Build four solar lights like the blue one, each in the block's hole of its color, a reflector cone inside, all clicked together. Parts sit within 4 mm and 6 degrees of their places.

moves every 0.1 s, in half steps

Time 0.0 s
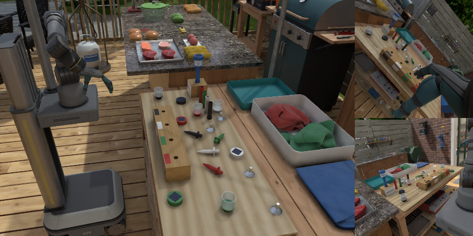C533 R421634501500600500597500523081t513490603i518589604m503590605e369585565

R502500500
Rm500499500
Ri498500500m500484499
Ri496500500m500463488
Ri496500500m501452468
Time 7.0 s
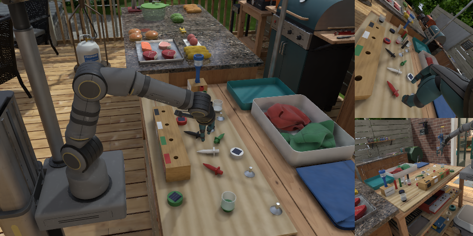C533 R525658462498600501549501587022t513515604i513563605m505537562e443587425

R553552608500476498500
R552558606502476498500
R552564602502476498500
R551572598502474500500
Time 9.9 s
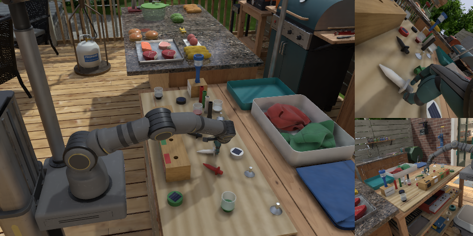C533 R543709502498600501509500600013t513521604i513556605m505537562e485630438

R502500500t500504500i500495500
Rt499504500i500495500
Ri500495500
Rt500504500i501495500
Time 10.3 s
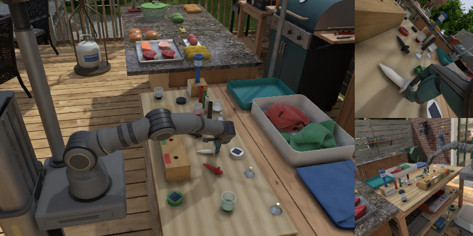C533 R544709502498600501509500600007t513525604i513552606m505537562e485630438

Rt501502499i501496499
Rt501507498i501493497m500500498
R500500498500498500500t501511497i501489496m500500497
Rt501511497i502491496
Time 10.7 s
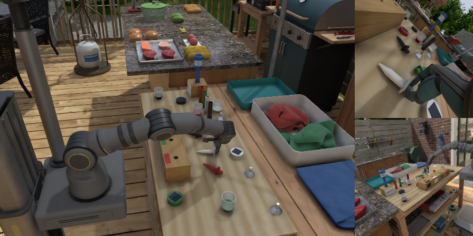C533 R544709502498600501509500600006t513525604i513550605m505537562e485630438

Rt501511497i502490497m500500497
R498494498500500498500m500500497
R496472501501498494500
R492444503499496486500m500500497
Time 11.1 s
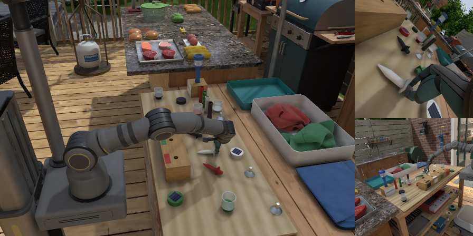C533 R544708502499600500508500600005t513526604i514549605m505537558e484629438

R477416517500492478500
R459400530498488468500
R439398546497486464500m500500498
R425404557497486462500
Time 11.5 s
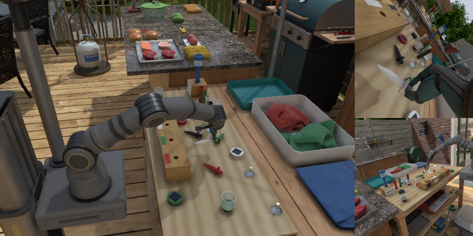C533 R538692507517599500502499600005t513526604i514549605m505537555e477613436

R416416564499486462500
R411424569501486461500m500501498
R408434572501486463500
R404440577503486463500
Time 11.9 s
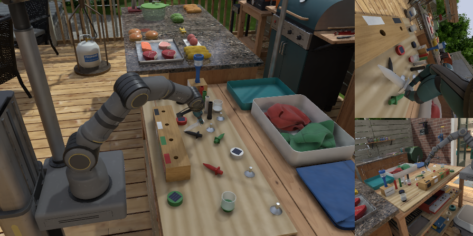C533 R525679518537593502494500600005t513526604i514549605m505538554e463599439

R402448577503486463500
R406458574503486463500
R424482561504486467500
R445502545505490473500
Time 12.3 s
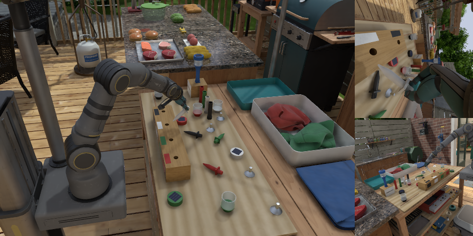C533 R507670533559580508485501599005t513526604i514549605m505538553e449592446

R471510522503494483500
R487506508
hold
hold
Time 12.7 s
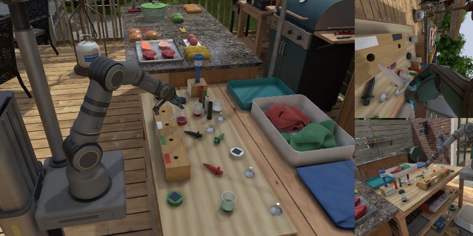C533 R504671536565575511482501598005t513526604i514549605m505538553e446591449

hold
R491520498506500501500
R481538495511500502500
R476540492511500502500
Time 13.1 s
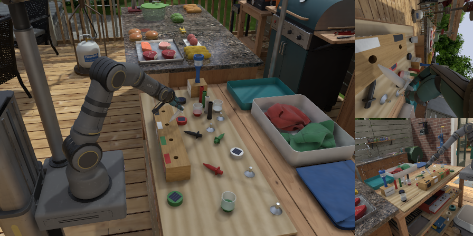C533 R502675536564575513482498598005t513526604i514549605m505538553e447592449

R476526492
R466504492
R455490490t502511497
R443486486
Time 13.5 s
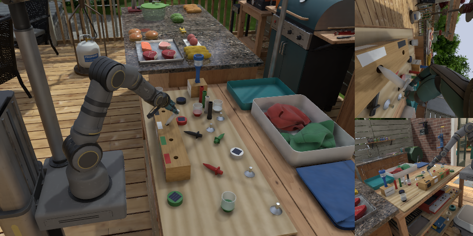C533 R496677535564575515482495598005t513526604i514549605m505538553e445591448

R438496485
R447518487
R462542491t502509498i501491497
R479562496t501505499i500495498
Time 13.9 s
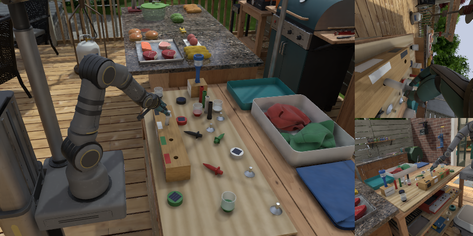C533 R487678533564575515482495598005t514527604i514549605m505538553e440589448

R491568498t501504499i500496499m500499501
R500554498m500499502
R502534498m500499503
Rt501505499i501494498
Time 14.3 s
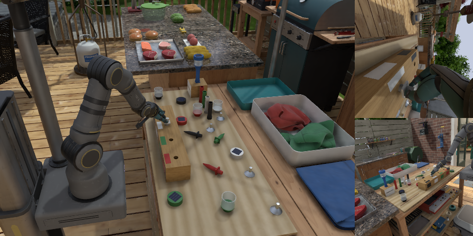C533 R485689533564575515482495598005t514527604i513550606m506537554e444592453

Rt501506498i501493497m500500501
Rt500507498i501492497m500500499
Rt500508497i501491497m500501498
Rt500510497
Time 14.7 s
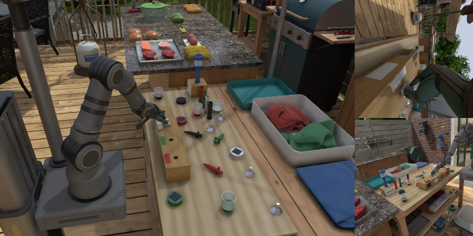C533 R485690533564575515482495598004t514526604i513549605m506537555e444593454

Rt500508498i501492498m500500499
Rt500502499i500497499m500499501
R504496499t500499500i500501500
R504492499t500498500
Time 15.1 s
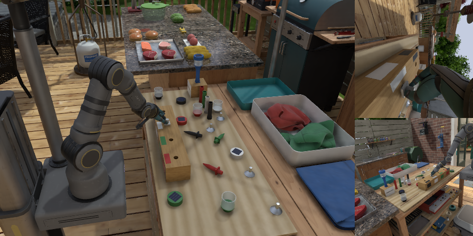C533 R485690533564575515482496598005t514526604i513550605m506537554e444593454

R504486499t500498500i500502500
R502468498t500497500i500502499
R506454499499504504500t500494500i500507499m500500501
R526454499498512513500t499491500i500511500m500501503
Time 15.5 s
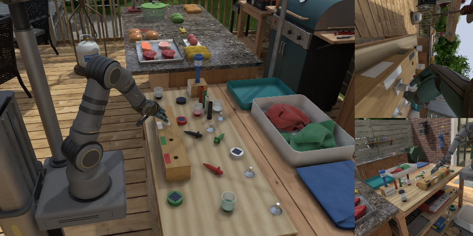C533 R486685533564576515483496598010t514522604i513553605m506537555e442591451

R549468499496522523500t499493500m500500504
R567484500497528529500t499496500m500500505
R573494499498530531500m500499504
R575502498498530531500t499499500m500500503
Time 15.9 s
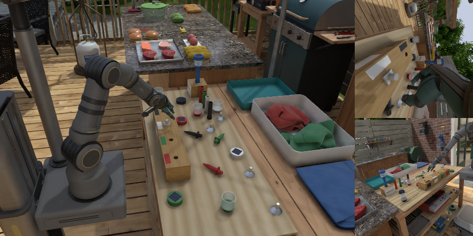C533 R495681533553585504499496600021t514516604i513562605m506537560e443591452

R575506498500530533500
R577510498502530532500m500500501
R577512498504530532500
R575516498505530529500e535536534
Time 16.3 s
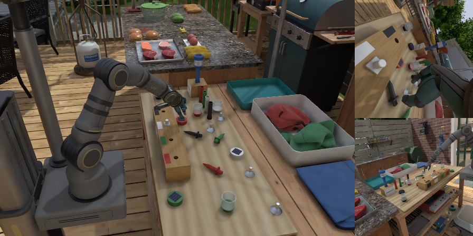C533 R508683532534594496518497598022t513515604i513563605m506537562e448596457

R573522497505530529500
R571526497507530529500
R568532495510530531500
R560540495512530530500
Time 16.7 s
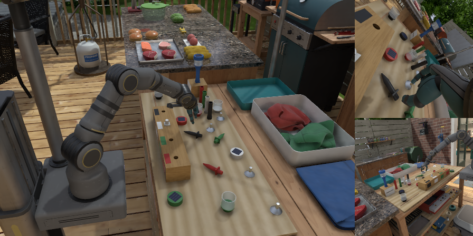C533 R520688532515599495536499593022t513515604i513563605m506537562e455604463

R550548495511530528500
R532552498510524523500
R518550499509518515500
R508534499505510507500
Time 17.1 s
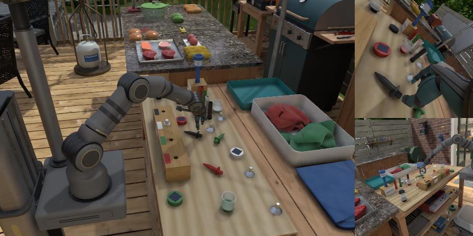C533 R527697532500600500551500586022t513515604i513563605m506537562e463612465

R502516498
hold
hold
hold
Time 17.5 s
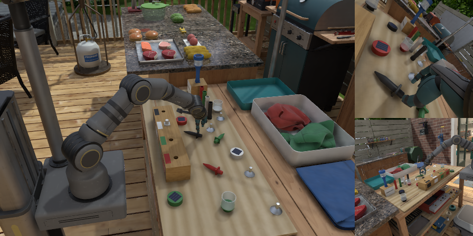C533 R527699532498600501552500585022t513515604i513563605m506537562e464613465

R501530496t500503500i500498500
R501556496t500505500i500496500
R501562496
R500542498t500504500i500496500
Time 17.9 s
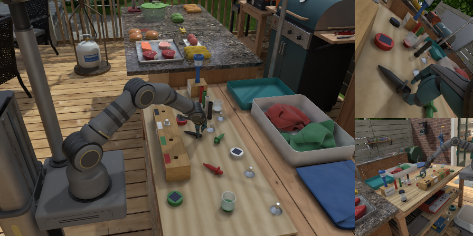C533 R527708532498600501552500585016t513519604i513559605m506537562e466617465

R500520498t500503500i500496500
R500508498t500503500i500496500
Rt500503500i500496500
Rt500503500i500496500
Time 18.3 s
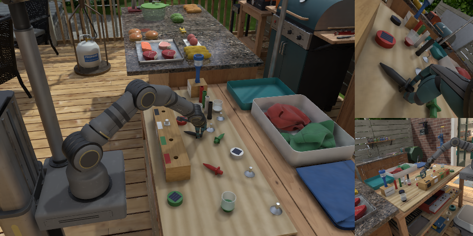C533 R527710532499600501552500585011t513522604i513555605m506537562e467618465

Rt500504500i500496500
Ri500496500
Rt499504500i500495500
Rt499500500i500499500
Rt500504499i500495498m500500499
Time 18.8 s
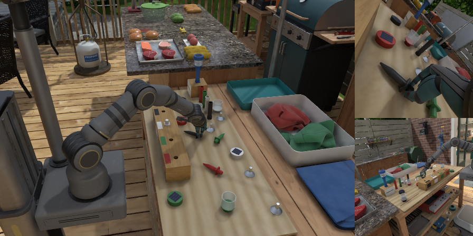C533 R527710532499600501552500585007t513525605i513552606m506537562e467618465

R500494498t501509497i501491496m500500497
R500472498497496494500t501511497i501490497
R498442500494492489500t501511497m500500497
R491408506488484480500m500500497
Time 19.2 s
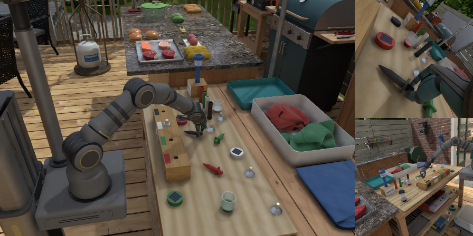C533 R527707532500600500551500586006t513526604i513550605m506537559e465616465

R484386511485480472500i502490497
R475374521482476467500m500500497
R465374531483476464500
R453380545483476464500
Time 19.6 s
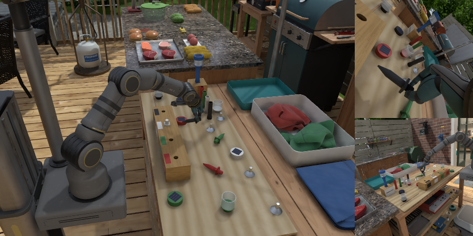C533 R523685535521597491538500592005t513526604i514550605m506537556e453605466

R441392556485476464500m500500498
R428412570487476464500
R417434578489474461500e414494530
R410464588491474461500m500501498
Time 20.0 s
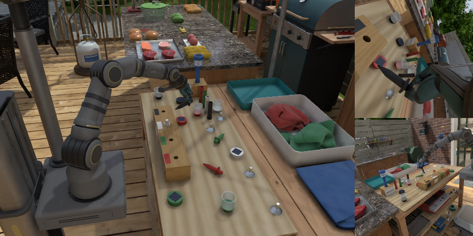C533 R512668547544589489524501597005t513526604i514550605m506537554e438601470

R412492587491476463500
R431524568494478467500
R455544543497482472500
R479540518
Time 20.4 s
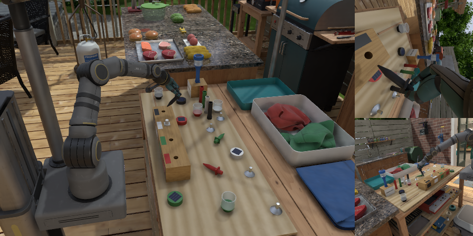C533 R500668559561579492512502599006t513526604i514550605m506538553e426605477

hold
hold
R503500495500500500500
hold
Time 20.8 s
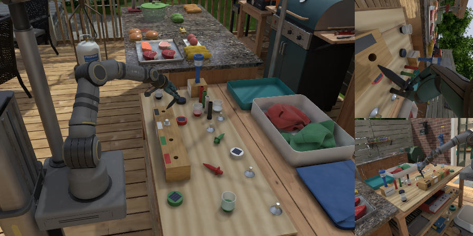C533 R499672561565575493508501600006t513526604i514550605m506538553e425606478

R500502498
R490516502506500499500
R478532504512500500500
R474534503
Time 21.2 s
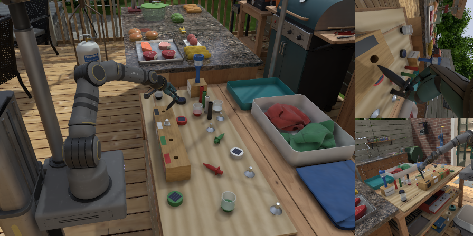C533 R497675561566575496508498600006t513526604i514550605m506538553e423607479

R474524501506500499500t502510497
R467504500
R455490500
R445488500
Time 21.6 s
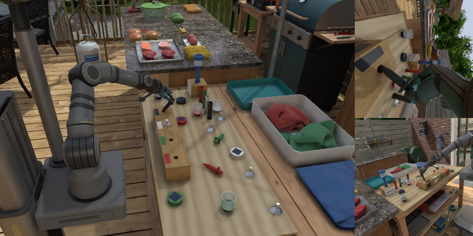C533 R491677562566575498508496600006t514526604i514550605m506538553e417608479

R440498503
R449520501
R464542501t501508498i500492497
R482562499t501505499i500495498
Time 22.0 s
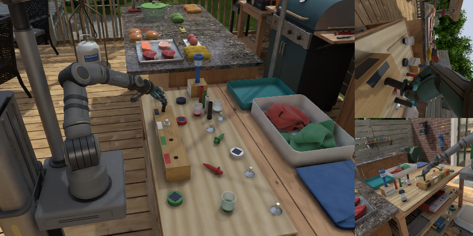C533 R482680562566575498508496600005t514526604i513550605m506538553e409610479

R492568499t501503499i500497499m500500502
R498554500t501504499
R502534498m500499503
hold
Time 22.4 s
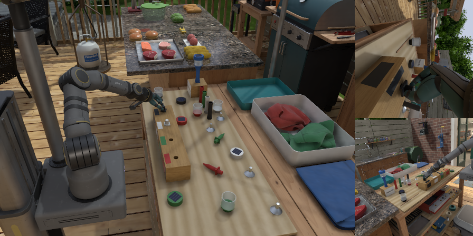C533 R480690562566575498508496600006t514526604i513551605m506538554e408615483

hold
Ri500496499
Rt500505499i501494498
Rt500506499i501493498m500501499
Rt500505499i501494498
R504498499t500502500i500498500m500500499
R504496499t500499500i500501500m500499501
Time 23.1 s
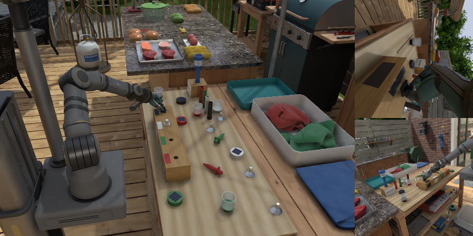C533 R480690562566575498508496600006t514526604i513551605m506538555e408615483

R504492499t500498500i500502500
R504486499t500498500i500502500
R502464498502500502500t500497500i500503500
R503440495501502506500t500494500i500507500m500500501
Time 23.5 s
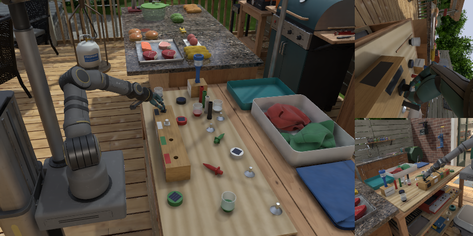C533 R481688562566575498508496600009t514524604i513553605m506537556e408614482

R513412481503508518500t500491500i500510500m500500503
R528396464504512530500t499494500m500500504
R548398438505516538500t499496500m499500505
R562414417506518542500
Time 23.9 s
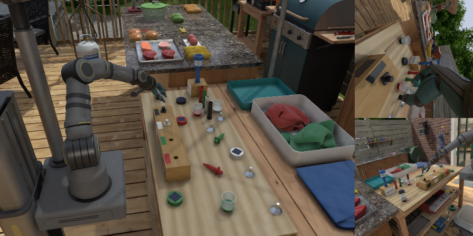C533 R483674558556582496514495599020t513517605i513562605m506536559e417601472

R571436401506518542500e577440421
R576454394508518541500m500500501
R577468390509518539500
R579480388509518539500
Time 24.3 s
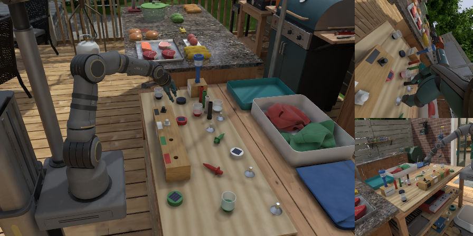C533 R496663539531595495528496596022t513516605i513563605m505536562e430591458

R580490385511516539500
R582498385514516540500
R582506383514518540500
R582512383515518538500
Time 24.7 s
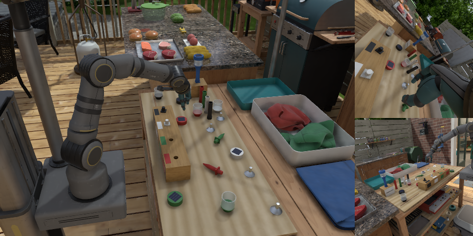C533 R510662519506600500538497592022t513515605i513563605m505536562e439590450

R582520383515518538500
R580526385517518538500e563524499
R579534388517518538500
R577542388519518535500
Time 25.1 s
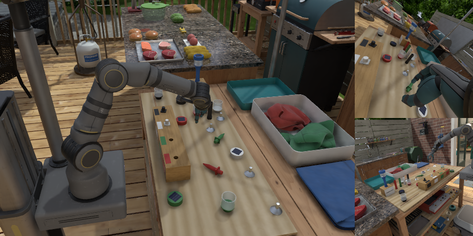C533 R523666499484598511549498587022t513515605i513563605m505536562e450594449

R575550388521518535500
R573558391521518535500
R570568397523518534500
R564580405522518532500
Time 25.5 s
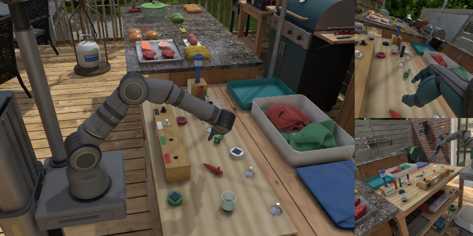C533 R536676480465590526558499581022t513515605i513563605m505536562e467604445

R554596419524518532500
R543604433524518530500
R528602456521516525500
R514586477515512517500
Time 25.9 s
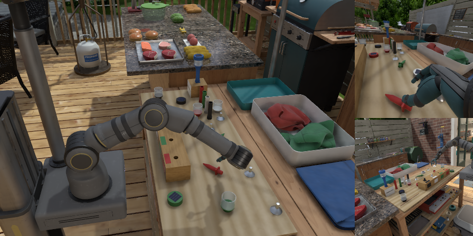C533 R543691469453579541566500575022t513515605i513563605m505536562e482622437

R504554491510506510500
hold
R500504500
hold
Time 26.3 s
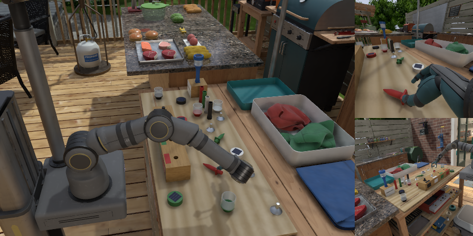C533 R544700467450573547568500573022t513515605i513563605m505536562e484629435

hold
hold
R498528498498502498500t500503500i500497500e503512508
R496556499498504498500t500505500i500495500e505524507
R494562499t500505500e509530504
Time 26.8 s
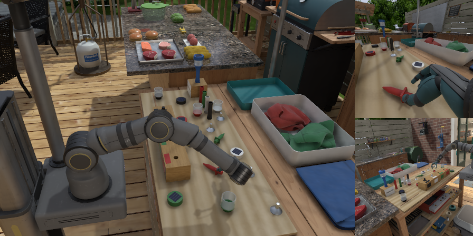C533 R544702467451573547569500573020t513517605i513562605m505536562e485630436

R496544499t500505500i500495500e507524503
R500522498500502500500t500504500i500495500e504514499
Rt500504500i500495500
Rt500504500i500495500
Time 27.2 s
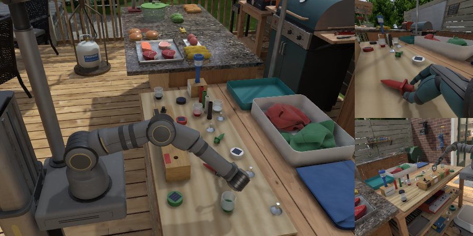C533 R544710467452574547570500571011t513523605i513556606m505536562e486634436

Rt500504500i500495500
Rt499505500i500494500
Rt499505500i500494500
Rt500503499i500496499
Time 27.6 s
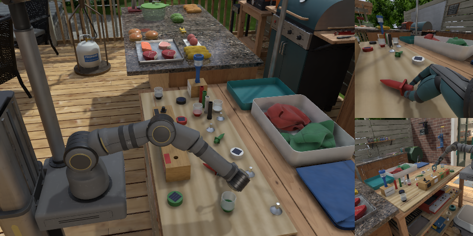C533 R544710467452574547570500571006t513525605i513552606m505536562e486633436

Rt501507498i501492497m500500498
Rt501511496i502489495m500500497
R500496500
R500474500t501513496i502489496m500500497
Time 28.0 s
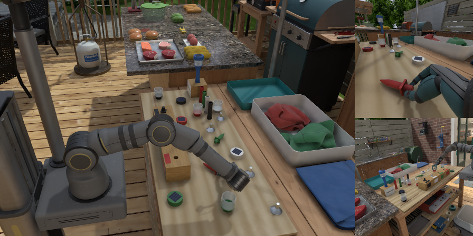C533 R544710467452574547570500571005t513526605i513550605m505536560e486633436

R500446500i502489497m500500497
R498410500500502498500
R498386500497504496500
R494372499490512492500m500500497
